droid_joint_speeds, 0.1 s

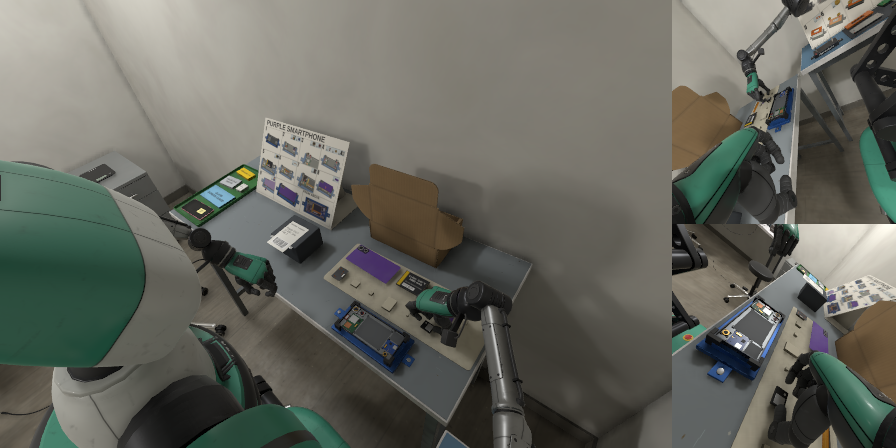R joints 54 40 -58 81 93 -69 -64, 498 -123 20, -1 2 -100, -1 100 2, 18, tips 17 24 106, 17 70 107, 6 43 74, -10 40 66, -22 39 60. L joints 28 110 -63 141 128 -15 -70, 272 233 72, 6 -12 -99, -48 87 -13, 8, tips 17 -31 106, 18 -63 107, 6 -44 74, -10 -40 66, -21 -39 60. Torso joints 271. Base. Camera 124 -321 760, 45 58 -67, 70 -70 -14

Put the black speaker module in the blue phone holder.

[0.03, 0.00, -0.12, -0.08, 0.06, 0.09, -0.07, 0.81, 0.000, 0.000, 0.000, 0.000, 0.000, 0.000, 0.000, 0.000, 0.000, 0.000, 0.000, 0.000, 0.000, 0.000, 0.000, 0.00, 0.00, 0.00, 0.00, 0.00, 0.00, 0.00, 0.91, 0.000, 0.000, 0.000, 0.000, 0.000, 0.000, 0.000, 0.000, 0.000, 0.000, 0.000, 0.000, 0.000, 0.000, 0.000, -0.002, 0.000, 0.000, 0.00]
